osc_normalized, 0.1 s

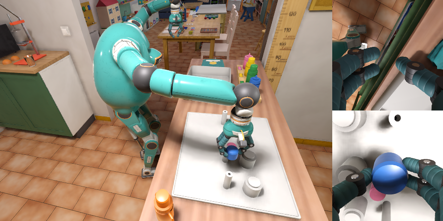R 384 -684 957, 1 -1 -100, -98 19 -1, 31, tips 0 -24 144, 12 25 146, -12 25 146. L 333 329 1097, -1 0 -100, 100 8 -1, 19, tips 0 19 145, 12 -17 147, -12 -17 147. Base. Camera 137 -1079 1475, 4 79 -61, 99 -10 -6

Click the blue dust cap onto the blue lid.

[0.000, 0.000, 0.000, 0.000, 0.000, 0.000, 0.74, 0.000, 0.000, 0.000, 0.000, 0.000, 0.000, 0.000, 0.000, 0.000, 0.000, 0.000, 0.000, 0.000, 0.000, 0.000, 0.71, 0.000, 0.000, 0.000, 0.000, 0.000, 0.000, 0.000, 0.000, 0.000, 0.007, 0.018, 0.025]
